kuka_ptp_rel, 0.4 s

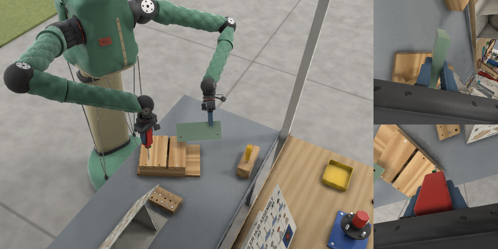R joints 111 37 -124 114 -83 64 51, 696 -127 321, 0 0 -100, 34 -94 0, 42. L joints 42 67 -67 123 36 -43 -52, 695 273 185, 61 -35 -71, 61 -36 71, 18. Torso joints 850. Base. Camera 1763 -688 1612, -57 42 -71, 58 81 2

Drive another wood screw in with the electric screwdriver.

R: PTP_REL {A1 -0.80, A2 0.24, A3 -1.46, A4 2.50, A5 -2.89, A6 -1.79, A7 0.34}
R: GRIP(31.9)
L: PTP_REL {A1 -0.02, A2 -0.06, A3 -0.04, A4 -0.16, A5 0.03, A6 0.10, A7 -0.07}
L: GRIP(0.0)
